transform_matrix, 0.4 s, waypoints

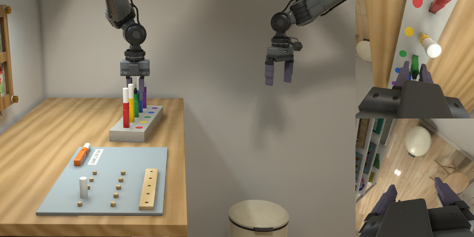R 80 -250 139, 0 0 -100, -17 -99 0, 94. L 378 182 107, 0 0 -100, 75 66 0, 28. Base. Camera -761 1309 437, 63 -74 -25, -76 -65 0
right matrix: 0.985 -0.170 0.003 0.080 -0.170 -0.985 0.004 -0.250 0.002 -0.004 -1.000 0.139; gripper: 0.094
left matrix: -0.656 0.755 0.000 0.378 0.755 0.656 -0.003 0.182 -0.002 -0.002 -1.000 0.107; gripper: 0.028
base: 0.000 0.000 0.000

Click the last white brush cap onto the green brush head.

left matrix: -0.682 0.731 0.000 0.376 0.731 0.682 -0.004 0.188 -0.003 -0.002 -1.000 0.146
